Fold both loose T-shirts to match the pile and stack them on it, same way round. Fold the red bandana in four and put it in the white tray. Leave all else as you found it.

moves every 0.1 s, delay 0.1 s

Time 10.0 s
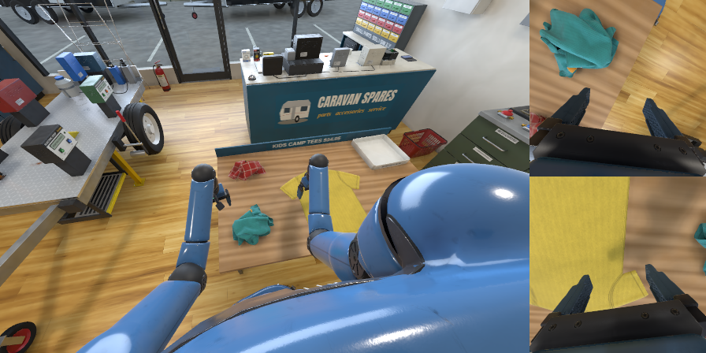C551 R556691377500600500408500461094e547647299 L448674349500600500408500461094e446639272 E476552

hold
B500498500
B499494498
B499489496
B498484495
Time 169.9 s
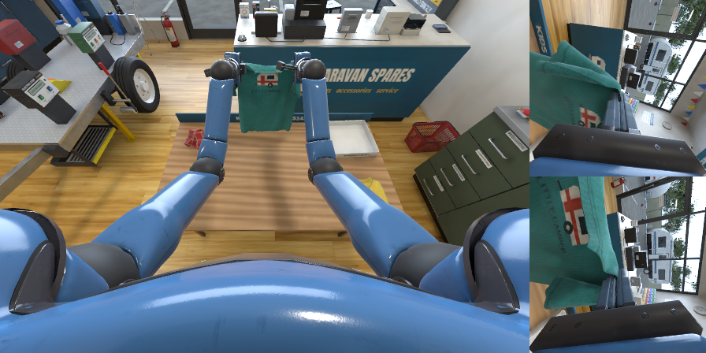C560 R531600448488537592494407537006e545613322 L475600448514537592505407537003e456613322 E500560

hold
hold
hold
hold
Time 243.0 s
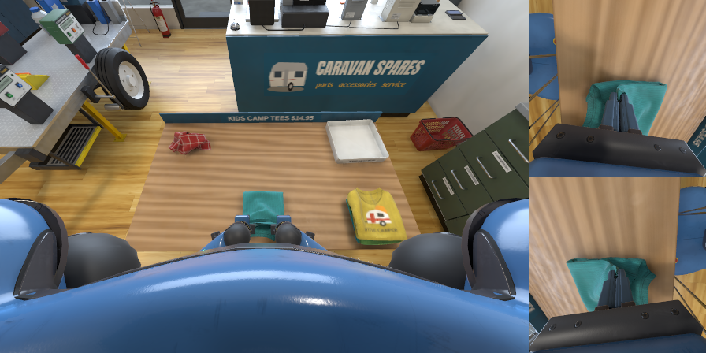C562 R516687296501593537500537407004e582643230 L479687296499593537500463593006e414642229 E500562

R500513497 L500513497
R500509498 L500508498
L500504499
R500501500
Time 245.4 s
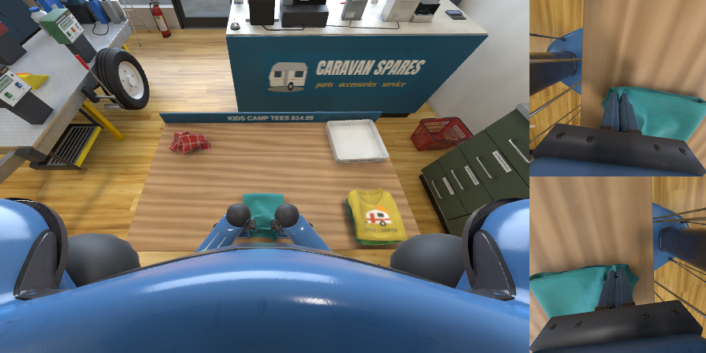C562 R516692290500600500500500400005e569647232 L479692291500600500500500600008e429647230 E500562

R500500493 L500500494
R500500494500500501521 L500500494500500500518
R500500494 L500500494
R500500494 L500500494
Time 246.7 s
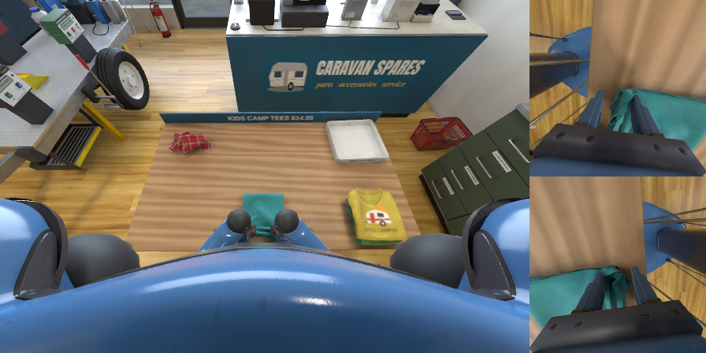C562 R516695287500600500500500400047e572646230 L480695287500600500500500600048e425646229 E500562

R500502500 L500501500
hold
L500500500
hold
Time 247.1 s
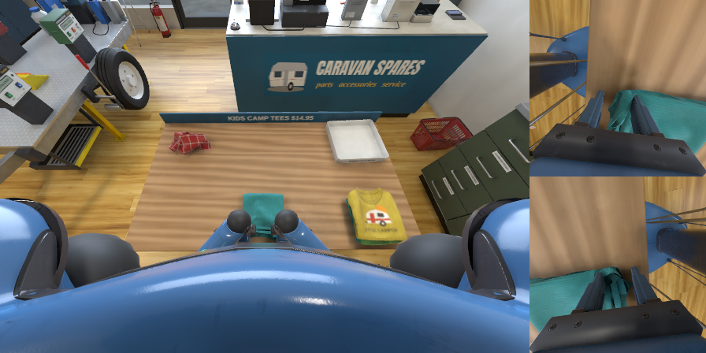C562 R516697287500600500500500400047e572646230 L479697288500600500500500600048e425646229 E500562

L500501500
R500501500 L500502500
R500503500 L500502500
R500503500 L500502500
R500502500 L500503500
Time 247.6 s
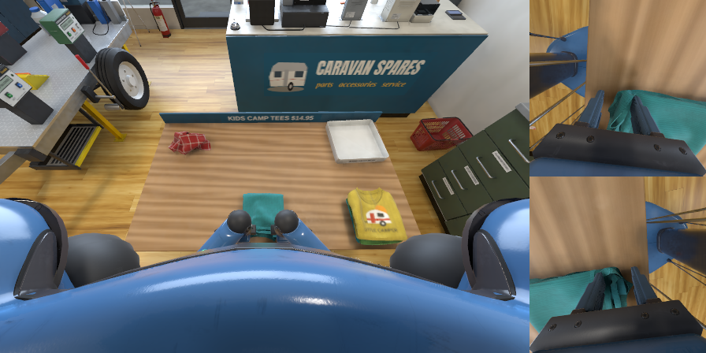C562 R516697287500600500500500400047e572646230 L479697288500600500500500600048e425646229 E500562

R500502500
R500503500 L500502500
hold
hold
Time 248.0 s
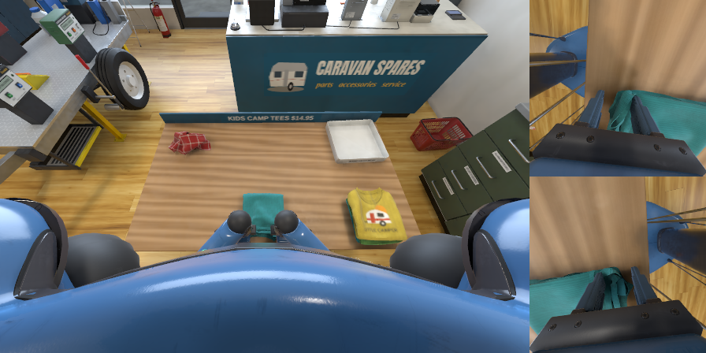C562 R516698287500600500500500400047e572646230 L479698288500600500500500600048e425646229 E500562

R500502500 L500502500
hold
R500502500
L500502500
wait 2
R500502500500501500500
R500503500503501500500 L500503500502499500500
R500503500505500500500 L500503500505499500500
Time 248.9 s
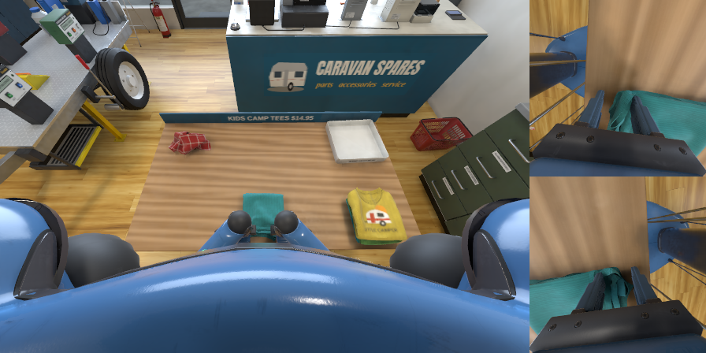C562 R516698287500600501500501400047e572646230 L480698288500600501500499600048e425646229 E500562

R501503500506500500500 L499503500506500500500
R500503500506500500495 L500503500506500500494
R500502502505500500500 L500502502504500500500
R500501503502500500489 L499501503502501500489
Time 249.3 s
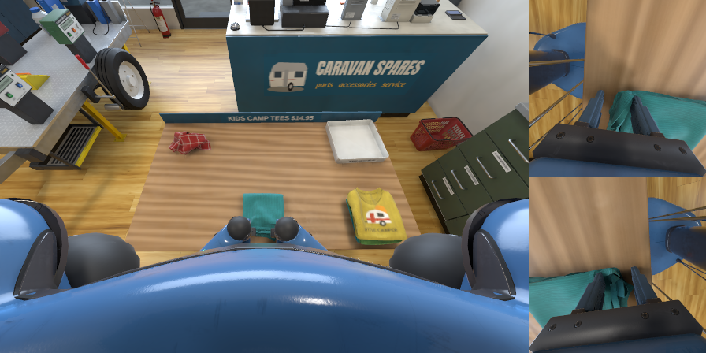C562 R516699287500600510500510400047e576645229 L480699288500600510499490600048e421644228 E500562

R500501504501500500500 L500501504502500500500
R500501504502500500493 L500501504502500500483
R500501503502500500500 L500501503502500500500
R501502503502500500492 L499501503502500500493
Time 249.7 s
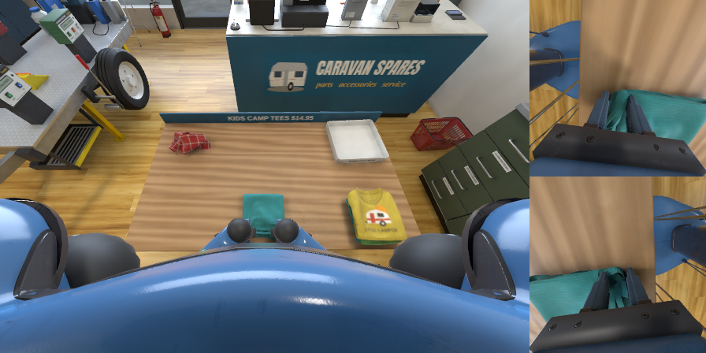C562 R516699288500599514500514401031e577645229 L480699289500599513500487599031e420644228 E500562

R500502504503500500500 L500502503502500500500
R500501503503500500494 L500502503503500500494
R501501503503500500500 L499501504504500500500
R501502504504500499494 L499502504504500500493
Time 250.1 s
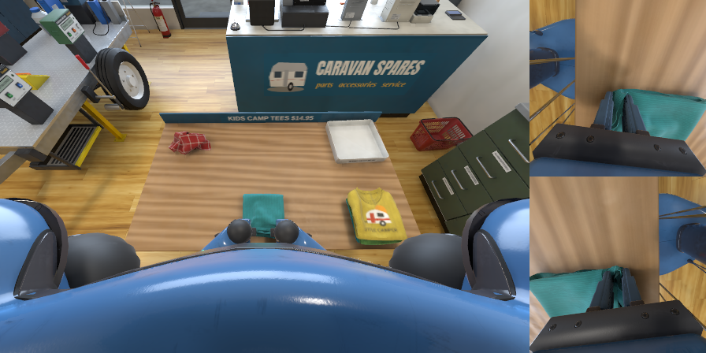C562 R516699290500598518500518402019e578644229 L480699291500598518499482598020e419644228 E500562

R500501504505500499500 L500502503505500500500
R500501504505500500493 L500502503504500500493
R500502504503500500493 L499501504502500500493
R500502504 L499501504
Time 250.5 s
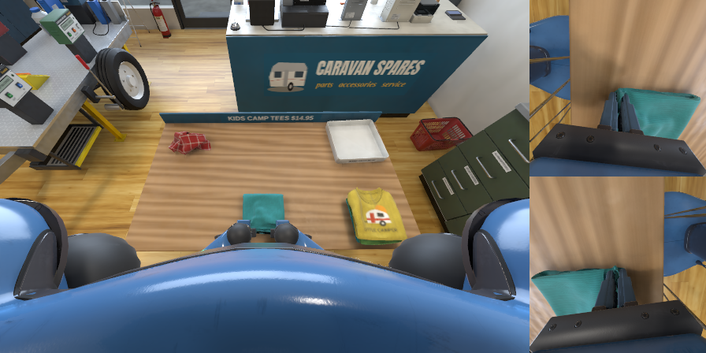C562 R516699291500597525500525403008e580644229 L480698292501597524499476597008e417643228 E500562

R500501504 L500501504
R501502503 L500502503
R501502502
hold
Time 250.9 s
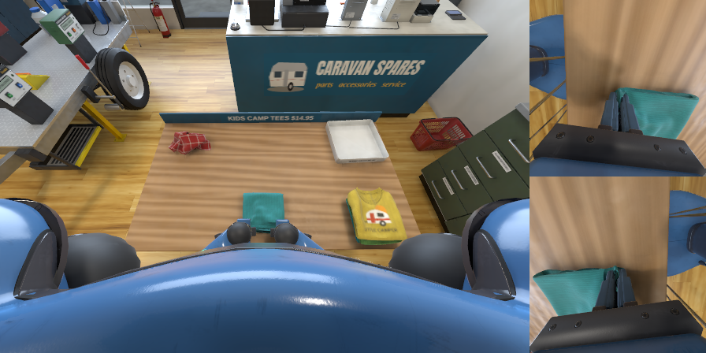C562 R516699292500597525500525403008e580644229 L480698293501597525499475597008e418643228 E500562

hold
R500499502500501500500 L500499501501501501500
R500496502 L499497502
R500493503500501500500 L499494502
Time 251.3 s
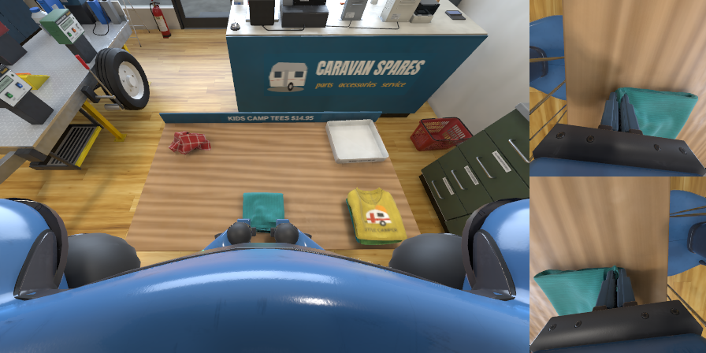C562 R516698292500597525499525403007e580644229 L480698293500597526500474597007e417643228 E500562

R500490503 L499490502500501501500
R500486504501501500500 L500486503501501501500
R500484505502501500495 L500484505503501500500
R500483506503500500500 L500484505503500500500
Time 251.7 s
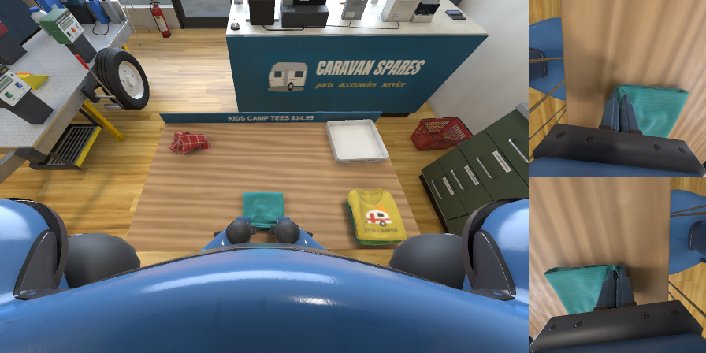C562 R516693294500596526498526404006e579644229 L479693294500596527502473596007e418643228 E500562

R500484506503499500500 L500484506503500500500
R500484506503500500500 L500483506503500500500
R500483507503500500500 L500483507
R500484507 L501484507502499500500
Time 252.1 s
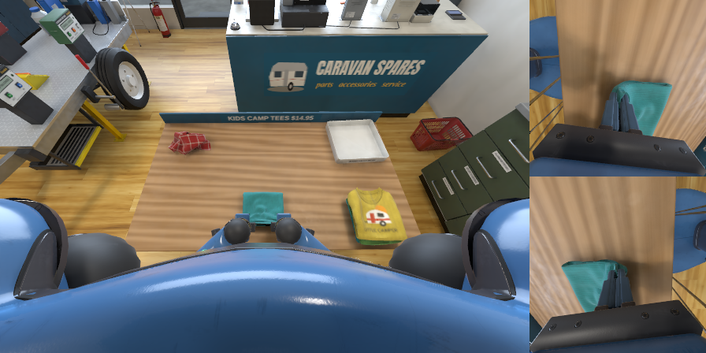C562 R517686296500595530498530405004e578645229 L479686297500595531502469595007e418643228 E500562

R500484507502500500500 L501484506502499500500
R500486506502500500500 L500486505502500500500
R500489505502500500500 L499489505
R500492504 L500491504501500501500
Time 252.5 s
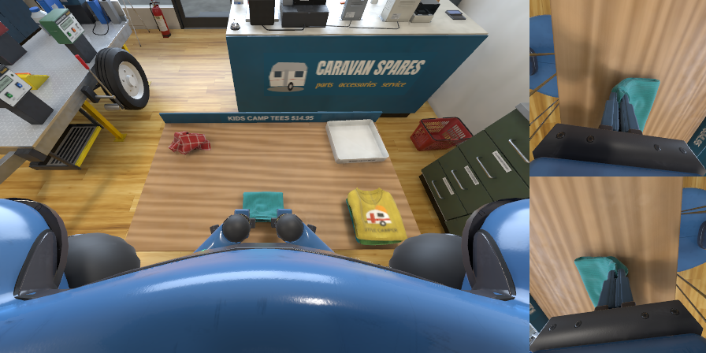C562 R517679299500594533499533406004e576645230 L479679299500594533501467594007e421644229 E500562

R500494503 L500494503
R500497501 L500497501501500500500
L500499500
hold
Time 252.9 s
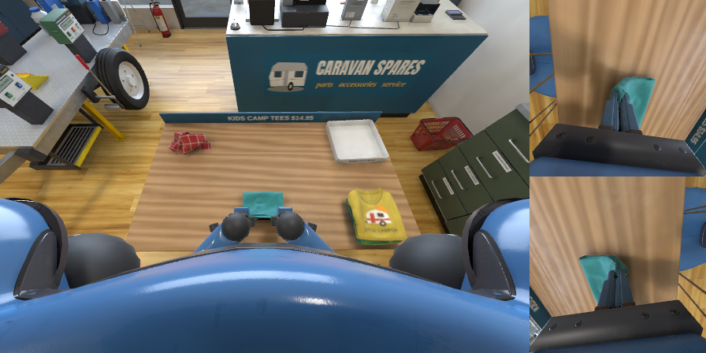C562 R516677300500594534499534406004e575646231 L479677300499594535501465594007e422645230 E500562

hold
R500497502501500500500 L500497502501500500500
R500493505503500500500 L500494505502500500500
R499490508504500500500 L500490508503500500500
R499488511505499500500 L500487510504500500500
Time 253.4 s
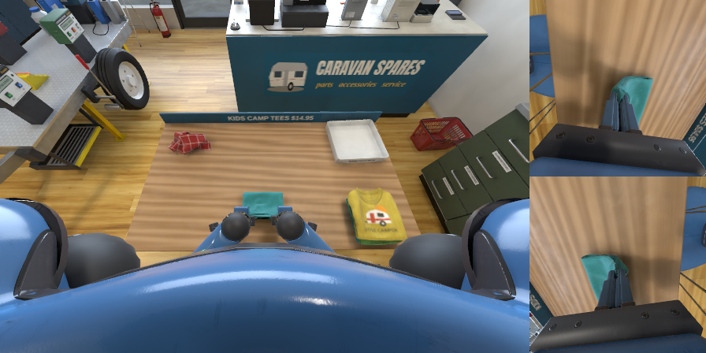C562 R517676301500593536499536407004e574646231 L479676301499593536501464593007e422645230 E500562

R500484514506499499500 L500485514506499500500
R500482517507500499500 L500483517507499499500
R499482519508500500500 L500482518508500499500
R499483520508500500500 L499483519508500500500
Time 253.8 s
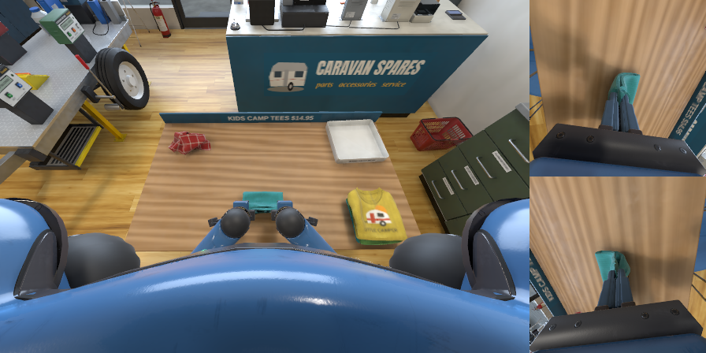C562 R516669307500590543500543410004e572647233 L480669307500590543500457590007e425646232 E500562

R500483520509500500500 L499484520508500500500
R500484521509499500500 L500484521509499500500
R500486522509499500500 L500485522509499500500
R500486522509500500500 L500486523509500500500
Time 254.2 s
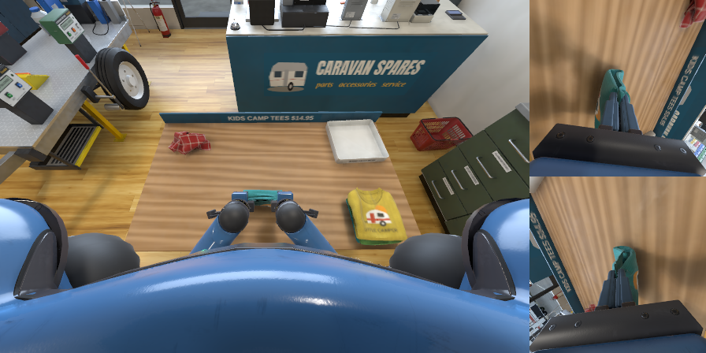C562 R516662316500584554500554416004e568648235 L479662316500584554500446584007e428647233 E500562

R499487523509500500500 L500488523509500500500
R499488523509500500500 L499489522509500500500
R500490520508500500500 L499490520508500500500
R500492517507500500500 L500492517506500500500
